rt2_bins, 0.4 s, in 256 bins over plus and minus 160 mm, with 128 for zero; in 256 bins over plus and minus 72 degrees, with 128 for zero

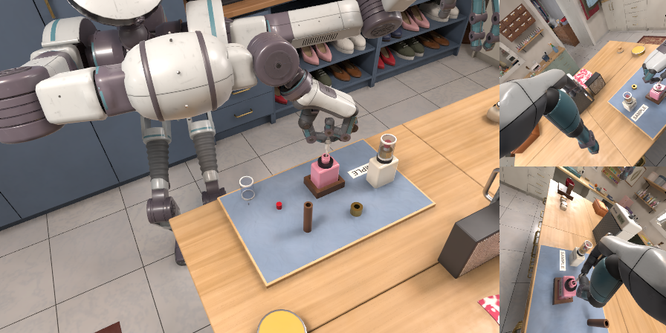R 526 420 1037, 1 0 -100, 16 99 0, 0, tips 24 43 133, 27 69 136, 9 55 79. L 456 699 1233, 0 0 -100, -100 0 0, 119, tips 21 14 152, 30 -130 154, 6 -130 154. Camera 1145 214 1606, -71 3 -70, 13 99 -8

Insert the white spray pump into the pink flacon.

0 128 129 110 128 128 128 255 128 128 128 128 128 128 128 128 128 128 128 128 128 128 128 0 128 128 128 128 128 128 128 128 128
